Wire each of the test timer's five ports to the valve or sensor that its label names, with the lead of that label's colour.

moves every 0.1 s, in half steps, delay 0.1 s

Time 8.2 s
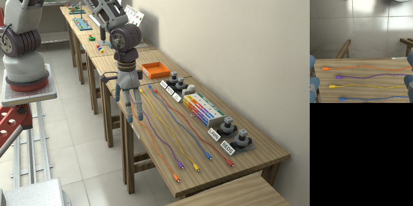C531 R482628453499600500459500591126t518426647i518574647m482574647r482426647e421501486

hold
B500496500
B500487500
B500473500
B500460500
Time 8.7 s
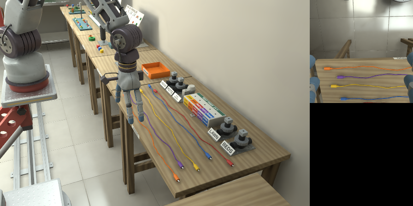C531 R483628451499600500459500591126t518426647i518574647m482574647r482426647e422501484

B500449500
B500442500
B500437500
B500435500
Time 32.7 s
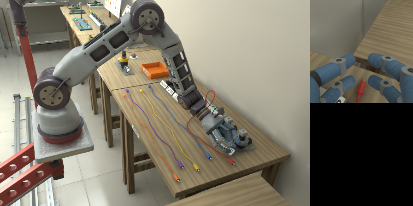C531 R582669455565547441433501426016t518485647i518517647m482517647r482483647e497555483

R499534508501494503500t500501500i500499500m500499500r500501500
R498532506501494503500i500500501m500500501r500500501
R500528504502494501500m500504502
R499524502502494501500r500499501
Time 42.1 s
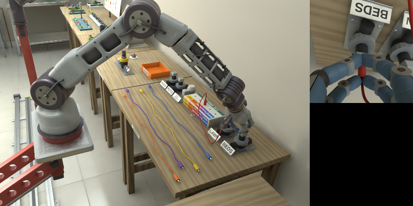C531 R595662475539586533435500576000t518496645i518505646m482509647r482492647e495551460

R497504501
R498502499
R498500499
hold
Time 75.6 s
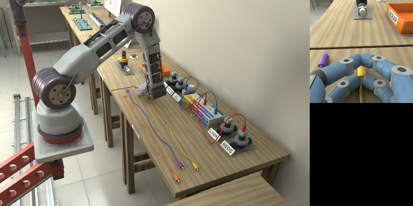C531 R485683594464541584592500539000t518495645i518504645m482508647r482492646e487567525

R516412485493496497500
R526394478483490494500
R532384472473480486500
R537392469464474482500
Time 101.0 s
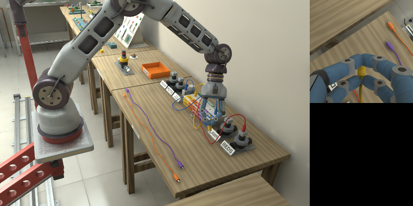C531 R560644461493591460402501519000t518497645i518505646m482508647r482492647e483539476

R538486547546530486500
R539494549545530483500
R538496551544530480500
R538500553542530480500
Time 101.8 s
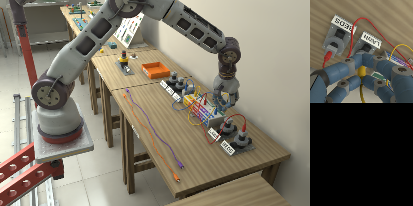C531 R577642485515597521418500558000t518497645i518505646m482508647r482492647e483538469

R545544560515512489500
R527544536
R511530517
R502514507
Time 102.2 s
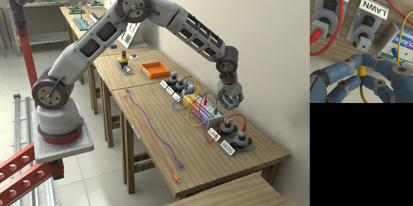C531 R586649497526592530425500566000t518497645i518505646m482508647r482492647e489543472

hold
R500502500
hold
hold
R494518498
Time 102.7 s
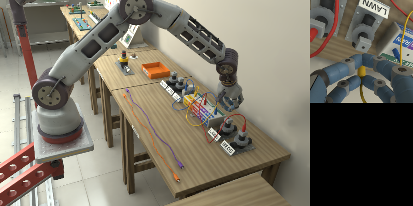C531 R587651497526592530425500566000t518497645i518505646m482508647r482492647e489544473

R488536498
R490540498
R496532499501500498500
R498526499
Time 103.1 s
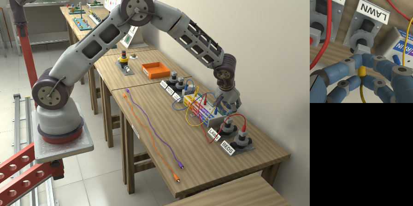C531 R585656497526592530425500566000t518497645i518505646m482508647r482492647e491546473

R498520499
R500514500
R500512500
hold
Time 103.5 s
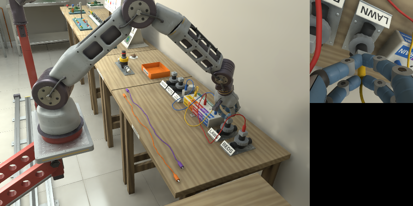C531 R585660497527591531424500566000t518497645i518505646m482508647r482492647e492547473

hold
R500508500497500503500
R500510500
R500518500
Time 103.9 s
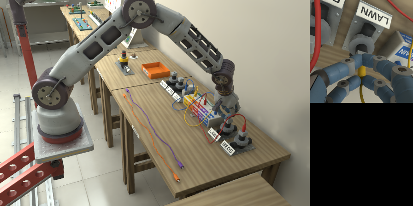C531 R585660497527592530424500565000t518497645i518505646m482508647r482492647e492547473

R501524498
R500528500
R500526500
R500528500
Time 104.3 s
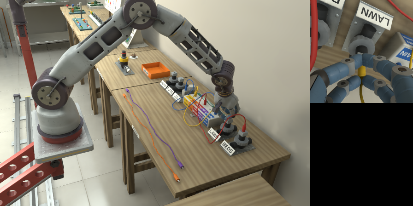C531 R585662497527591531424500565000t518497645i518505646m482508647r482492646e493548473

R500526500
R500520500
R500514500
R500510500
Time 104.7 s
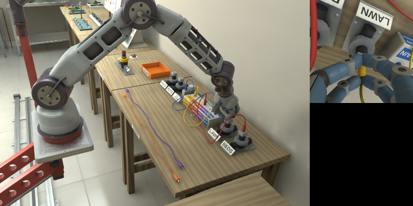C531 R585662497527591531424500565000t518497645i518505646m482508647r482492646e493548473

R500506500
hold
hold
R500504500t500529479i500459466m500455463r500545464
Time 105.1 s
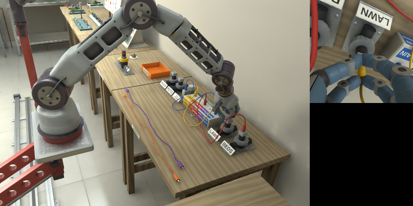C531 R585662497526592530424500565000t518497645i518505646m482508647r482492647e493548473

R500502500t500514491i500476484m500472482r500528483
Rt500495500i500500498m500497497r500503497
R499498497t500495502i500504501m500501500r500499500
R494478493t500493502i500507502m500505500r500495500
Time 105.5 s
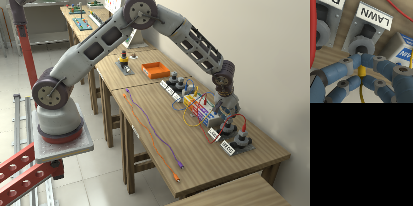C531 R585662497526592530424500565000t518492645i518506645m482510646r482491646e493548473

R485450488499500502500t500491501i500510502m500508500r500492500
R471422474494496504500t500491500i500510501m500510500r500490500
R457412462488488510500t500499500i500501500m500501500r500499500
R450424453478478517500t500499500i500502500m500501500r500499500
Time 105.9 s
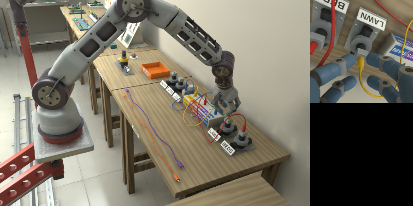C531 R581650493524593528423500564016t518484647i518516647m482517646r482483646e488542472

R450450451467470524500t500497500i500504500m500502500r500498500
R454472452462468526500t500493500i500507500m500506500r500494500
R458484454458466525500
R459494456457466522500
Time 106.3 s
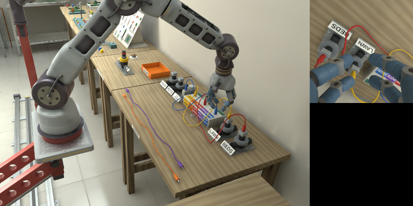C531 R570640482505600509412500547023t518480647i518519647m482519646r482481646e482537471

R458498458456466520500
R458504458455466517500
R458508458454466514500
R457510460453466510500
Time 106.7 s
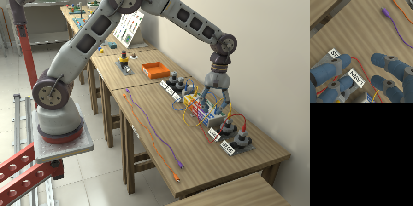C531 R561640472494597477403500524027t518478647i518522647m482522646r482478646e481537475

R457512462452466507500
R456518464451466505500
R455524466452466503500
R455526466453466499500
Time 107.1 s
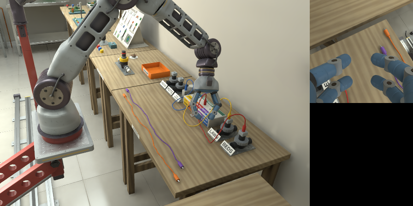C531 R552642462500583445400499500027t518478647i518522647m482522646r482478646e478535480

R455530468453466495500
R455536468453466493500
R455542468454466491500
R450552462457468488500
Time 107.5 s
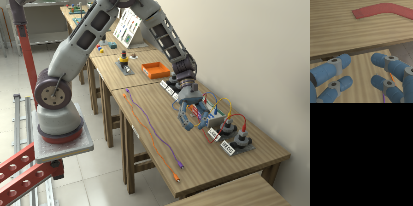C531 R543648455519560423403499475027t518478647i518522647m482522646r482478646e476534486

R449562461464472488500t500502500i500498500m500499500r500501500
R456556464478482491500t500505500i500495500m500495500r500505500
R468542473489492496500t500505500i500495500
R483522483t500505500i500495500m500495500
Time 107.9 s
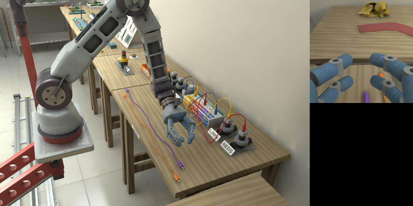C531 R534659447537541417409499459022t518481647i518519647m482520646r482480646e484542490

Rt500505500i500495500m500495500r500505500
R500500500t500504500i500495500m500495500
Rt500501500i500499500m500499500r500502500
R499504502t500508497i500488495m500488496r500511496
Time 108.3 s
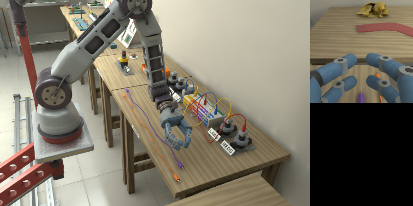C531 R533661446537540416409499459011t518487647i518514647m482514647r482486646e486544490

R498516506501500498500t500501500i500499500m500499500r500502500
R496532511t500507497i500489496m500489496r500510496
R494552517503500499500t500497501i500504502m500504502r500497502
R492564521
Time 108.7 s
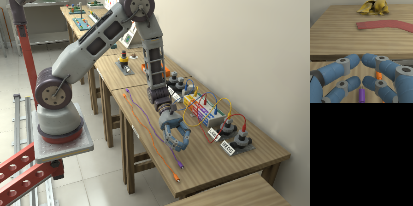C531 R532665447538540417409500459000t518492645i518507644m482507644r482492644e488547492

R494568517t500496502
R495564513
R498552506
R499536502
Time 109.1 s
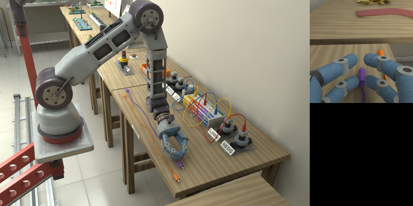C531 R531679451538541417409500459008t518488647i518511646m482512647r482488646e496558498

R502520494
R506508490t500502500i500499500m500498500r500501500
R506502485t500505500i500496500m500495500r500505500
R504500489t500505500
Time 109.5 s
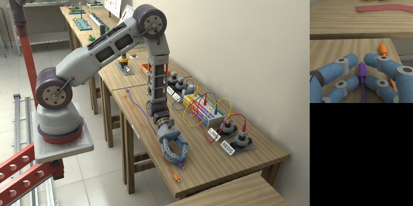C531 R532683449538541417409500459007t518489647i518511646m482511647r482489646e499563498

R503500493t500505500i500495500m500499500r500500501
R502502494t500504499i500495500m500500499r500499499
Rt500504498i500495498m500492497r500507497
Rt500514492i500479488m500476488r500524488
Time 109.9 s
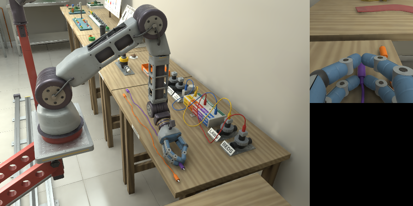C531 R532683448538541417409500459000t518494647i518507647m482510647r482489647e500563496

Rt500519489i500473483m500469483r500531483
Rt500520488i500473482m500469481r500531481
Rt500530478i500459466m500455464r500545464
Rt500532475i500457461m500452459r500548459
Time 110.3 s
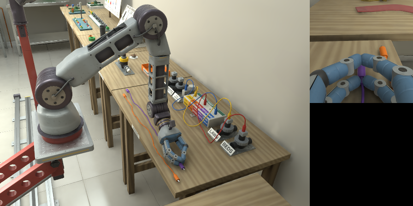C531 R532683448538541417409500459000t518495645i518505645m482508646r482491646e500563496

Rt500532476i500457462
R502496501
R500476504
R500450511
R504418523506504502500
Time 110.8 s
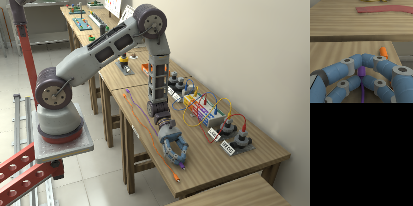C531 R532681448538541417409500459000t518496644i518505645m482508646r482491646e499561496

R508398535513510505500
R510388547522518509500
R512392552532524512500
R514402559541528511500
